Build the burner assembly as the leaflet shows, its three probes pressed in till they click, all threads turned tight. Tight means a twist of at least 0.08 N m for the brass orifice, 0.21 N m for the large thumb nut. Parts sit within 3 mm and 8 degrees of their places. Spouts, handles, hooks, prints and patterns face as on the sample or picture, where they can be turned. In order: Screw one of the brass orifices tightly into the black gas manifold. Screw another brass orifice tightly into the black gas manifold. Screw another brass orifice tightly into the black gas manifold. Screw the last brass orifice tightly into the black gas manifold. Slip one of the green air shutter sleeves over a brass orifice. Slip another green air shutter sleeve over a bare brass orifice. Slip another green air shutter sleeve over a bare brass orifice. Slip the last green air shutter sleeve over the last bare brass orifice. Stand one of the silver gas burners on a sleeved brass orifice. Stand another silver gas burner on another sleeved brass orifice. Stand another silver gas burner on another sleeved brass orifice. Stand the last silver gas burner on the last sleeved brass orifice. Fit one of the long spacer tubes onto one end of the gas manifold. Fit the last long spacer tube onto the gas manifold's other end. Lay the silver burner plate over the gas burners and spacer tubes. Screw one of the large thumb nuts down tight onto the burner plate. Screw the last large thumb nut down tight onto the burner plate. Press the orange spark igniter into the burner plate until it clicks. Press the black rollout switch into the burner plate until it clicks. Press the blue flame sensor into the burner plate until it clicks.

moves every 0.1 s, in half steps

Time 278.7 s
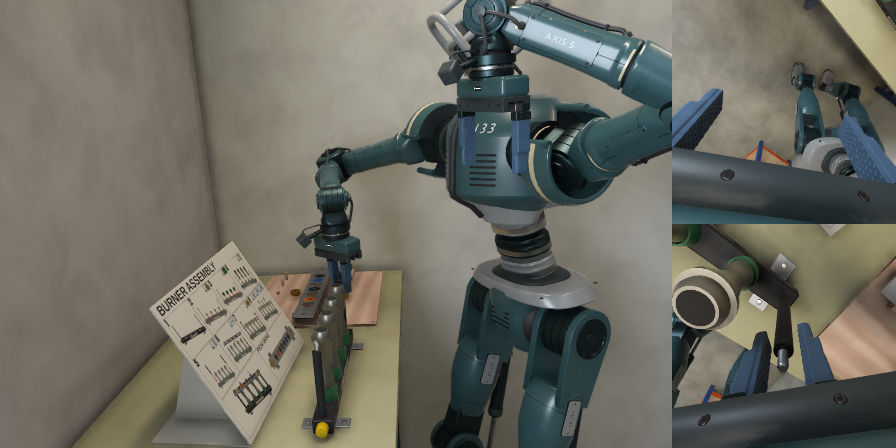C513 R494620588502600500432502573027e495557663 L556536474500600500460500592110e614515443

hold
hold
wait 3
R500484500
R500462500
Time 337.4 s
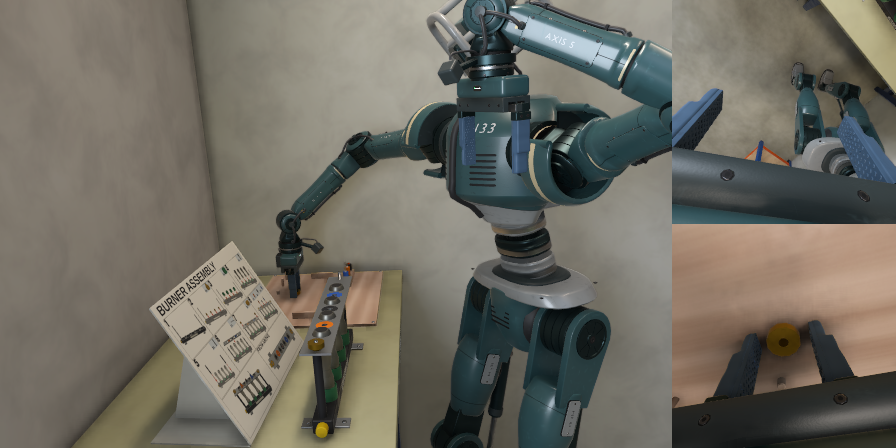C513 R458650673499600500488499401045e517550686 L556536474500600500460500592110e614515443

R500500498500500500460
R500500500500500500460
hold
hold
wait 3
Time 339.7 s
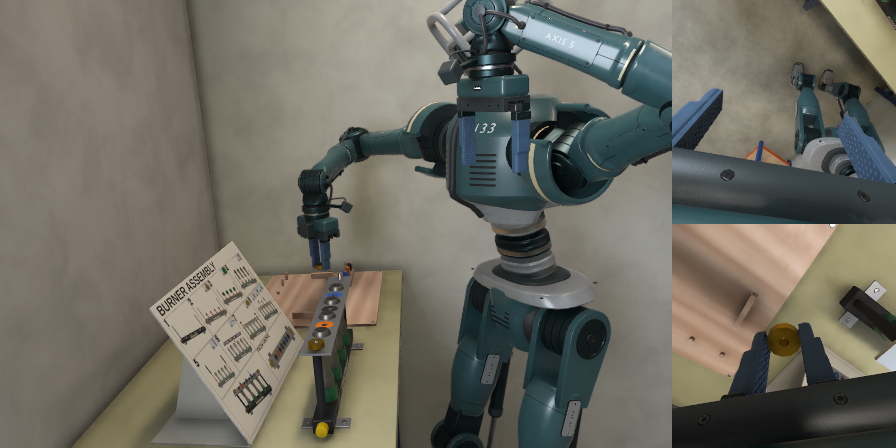C513 R482614615500600499565500424029e510546682 L556536474500600500460500592110e614515443

R538454410500464500500
R538454412500464500500
R534456417498466500500
R530464429498470500500
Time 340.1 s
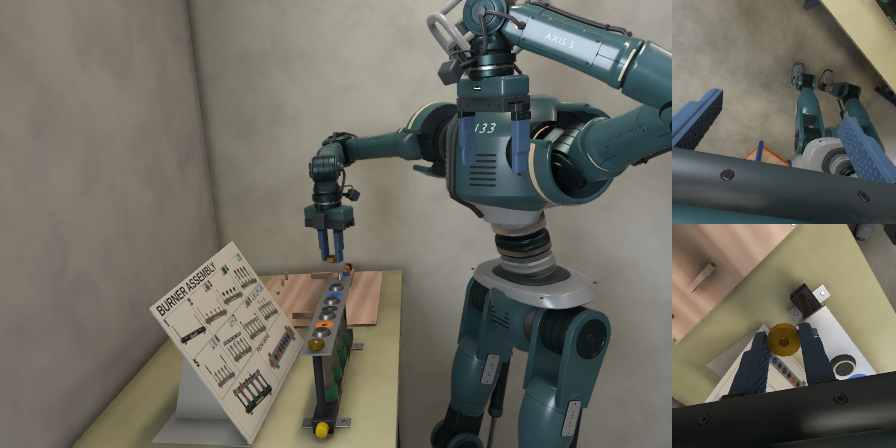C513 R491603594500600499585499447029e498548669 L556536474500600500460500592110e614515443

R518484455500482500500
R509504479500492500500
R501510494
R500506498
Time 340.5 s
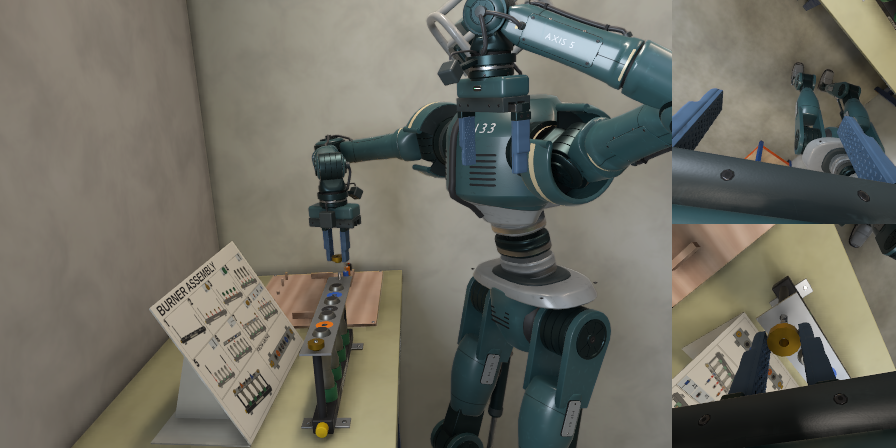C513 R494602588500600499589499454029e494549663 L556536474500600500461500592110e614515443

hold
hold
hold
hold
R500516502
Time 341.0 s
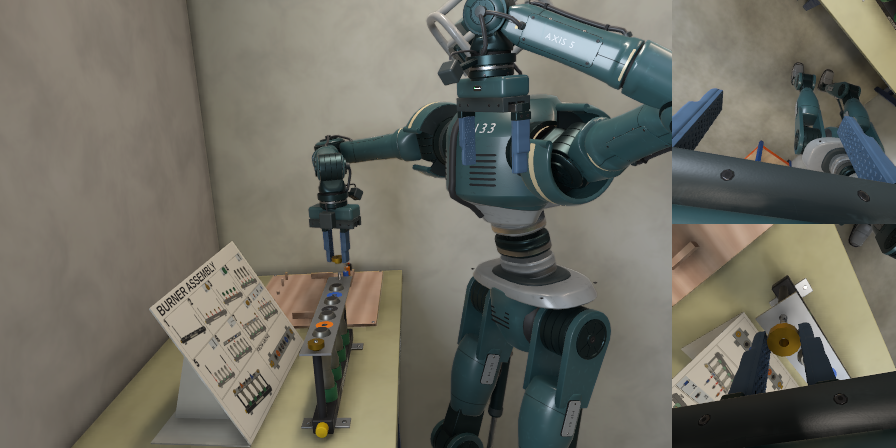C513 R494602588500600499589499454029e494549663 L556536474500600500460500592110e614515443

R500530502
R500534502
R500530500
R500526500
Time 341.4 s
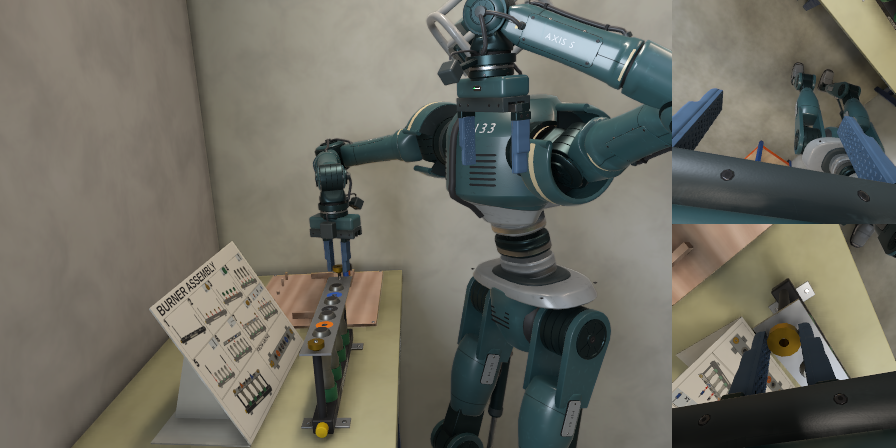C513 R494608588500600499589499454029e494552663 L556536474500600500460500592110e614515443

R500520500
R500512500
hold
hold
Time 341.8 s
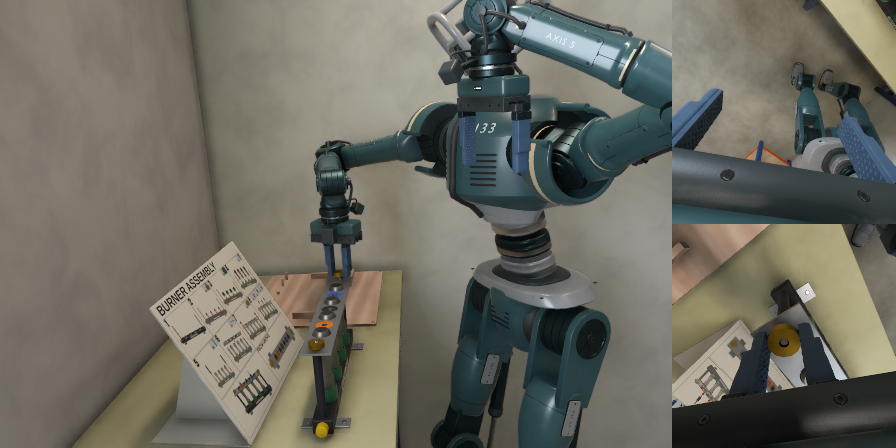C513 R494611588500600499589499454028e494553663 L556536474500600500460500592110e614515443

R500502500500544498500e498496498
R500502500500590498500
R500502500500610498500
R500502500500612500500
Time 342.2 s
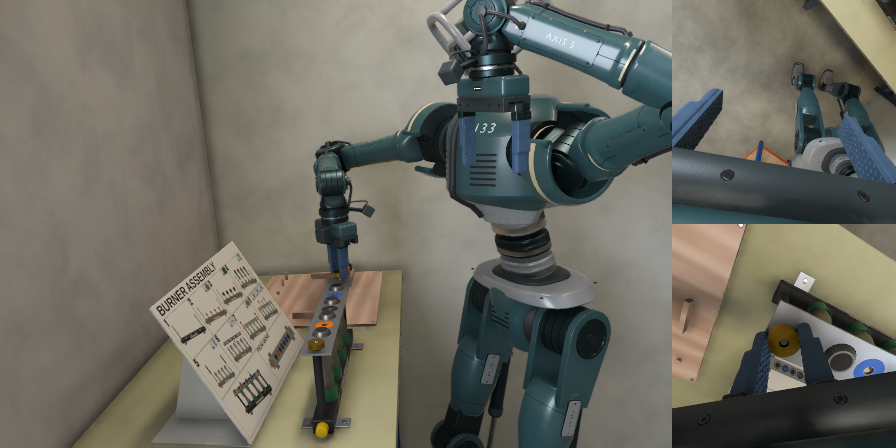C513 R494611588501600499545499411027e494553663 L556536474500600500460500592110e614515443

R500502500500612500500
R500502500500612498500
R500502500500612498500e501502504
R500502500500612500500
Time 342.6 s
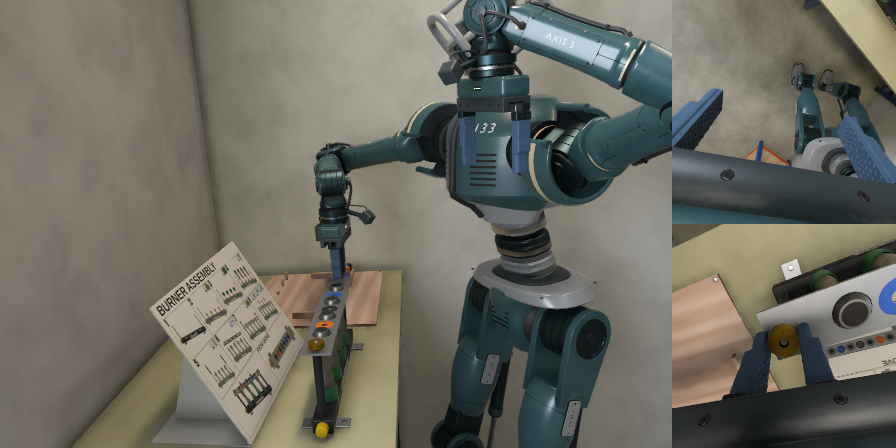C513 R494611588501600499466499406027e495554663 L556536474500600500460500592110e614515443

R500502502500612500500
R500502502500612500500
R500502502500612500500
R500502502500612500500
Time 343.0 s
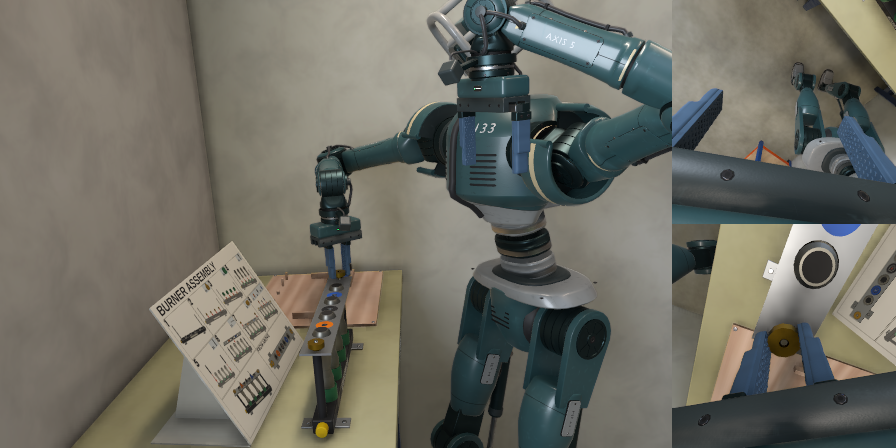C513 R494611588501600499408500461027e495556663 L556536474500600500460500592110e614515443

R500502502500612500500
R500502502500612500500e500502498
R500502502500612500500
R500502502500612498500
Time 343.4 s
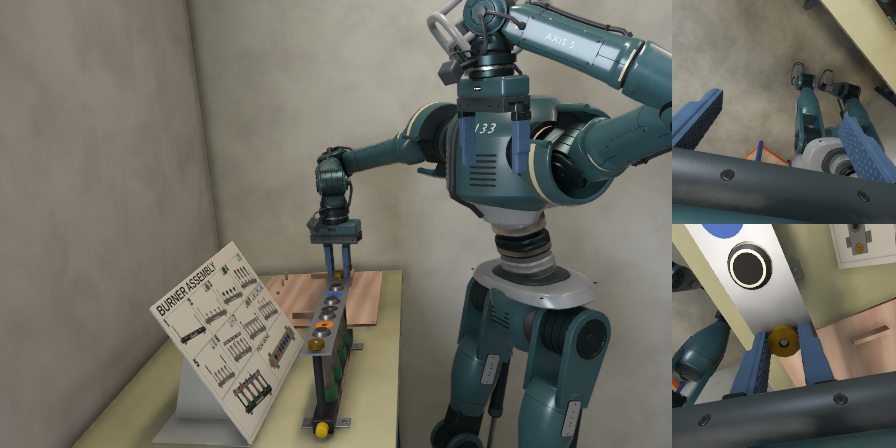C513 R494611588500600499409501541027e495557663 L556536474500600500460500592110e614515443

R502502502500612498500
R502502502500612500500
R502502502500612500500
R502502502500612498500e502504500
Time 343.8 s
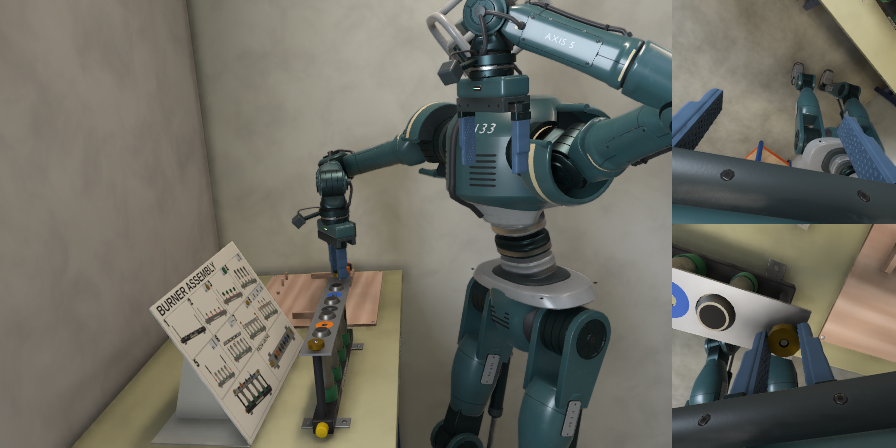C513 R494611588500600499469501595027e496559663 L556536474500600500460500592110e614515443

R502502500500612498500
R502502500500612498500
R502502500500612498500
R502502500500606498500
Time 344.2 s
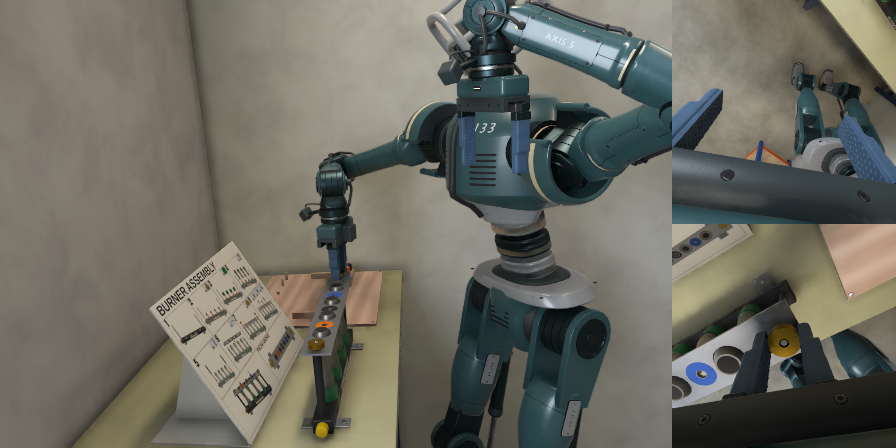C513 R494611588500600499548501588027e496561663 L556536474500600500460500592110e614515443

R502502500500574500500
R502502500500542498510
R502502500500518498509
hold
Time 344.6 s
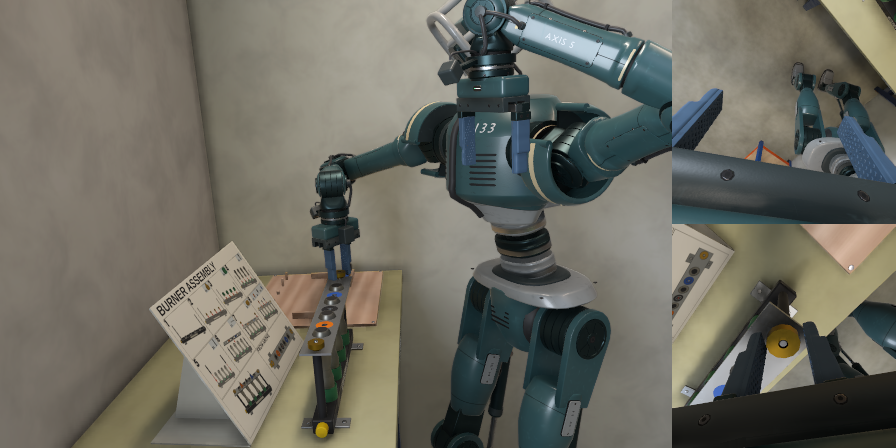C513 R494611588501600500571500571036e497562663 L556536474500600500460500592110e614515443

hold
R500500500500492500500
R500498500500456500500
R500498500498416500500
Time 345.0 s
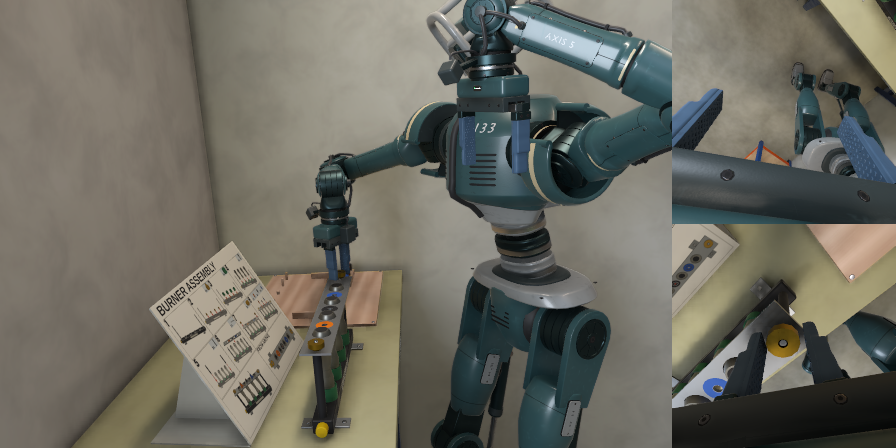C513 R494611588501600500554500584036e497562663 L556536474500600500460500592110e614515443

R500498500498396500500e497484503
R500500500500392502500
R498500500500392502500
R500500500500394500500
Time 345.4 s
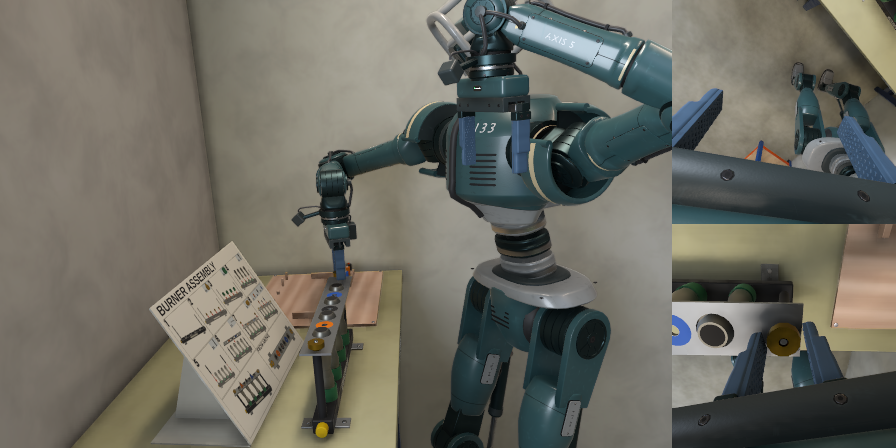C513 R494611588500600499478501597036e496560663 L556536474500600500460500592110e614515443

R500500500500394500500
R500500500500392500500
R500500500500392500500
R498500500500392500500
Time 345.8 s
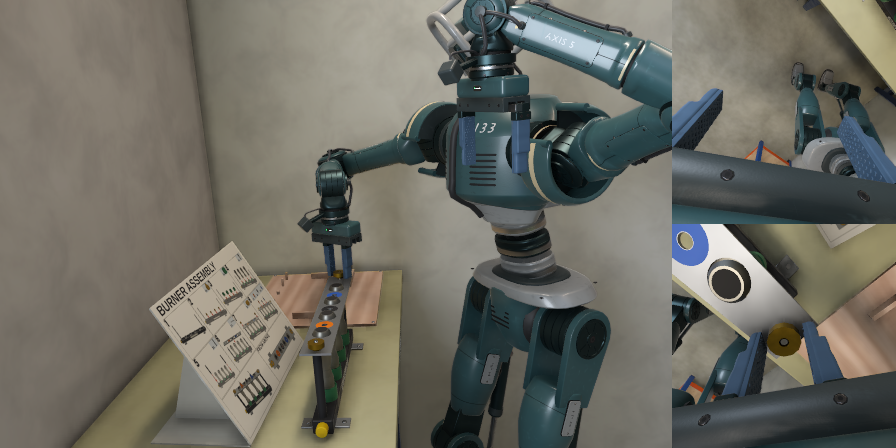C513 R494611588501600499415501553036e496558663 L556536474500600500460500592110e614515443

R500500500498392500500
R500500500498392500500e498486502
R500500500500392500500
R500498500500392502500
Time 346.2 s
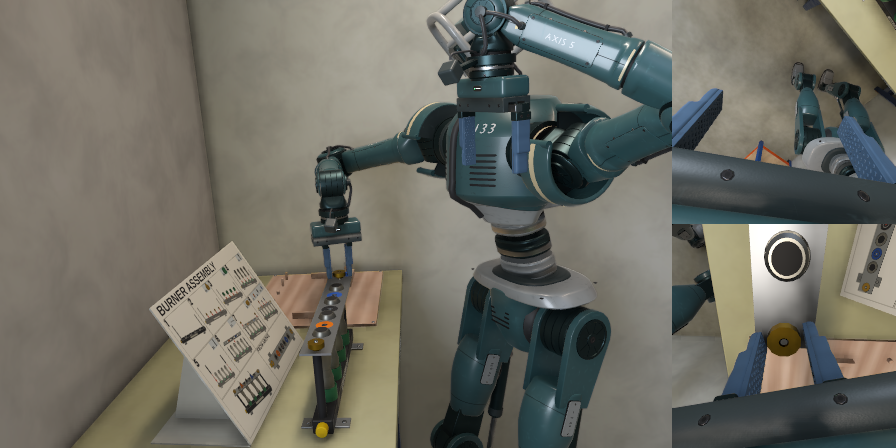C513 R494611588501600499403501476036e495556663 L556536474500600500460500592110e614515443

R500500500500394500500
R500500500500394500500
R500500500500392500500
R500500500500392500500
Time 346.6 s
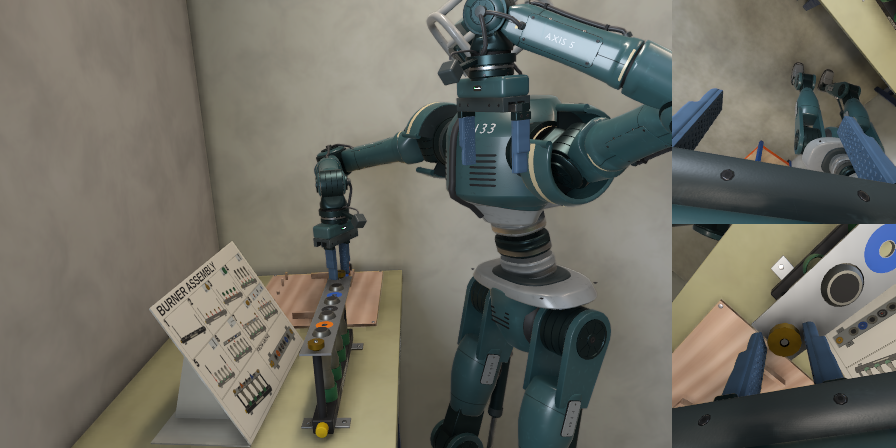C513 R494611588501600499448500414036e495555663 L556536474500600500460500592110e614515443

R500500500500392500500
R500500500500392500500e498488502
R500500500500392500500
R500500500500394500500
